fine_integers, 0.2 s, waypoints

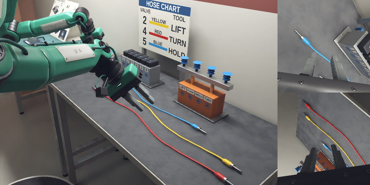R 353 -496 180, 55 -40 -74, -49 56 -67, 34. L 569 141 126, 39 -10 -92, 58 -75 33, 34. Base. Camera -83 -1027 581, 54 70 -47, 79 -61 0
35324,-49591,18028,-9858,24249,-8715,3384,56891,14146,12619,26950,9814,5019,3385,0,0,0

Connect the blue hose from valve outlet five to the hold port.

38638,-49564,16834,-12077,24345,-9087,3383,57180,14622,11553,27007,11525,4881,3385,-2,1,-2
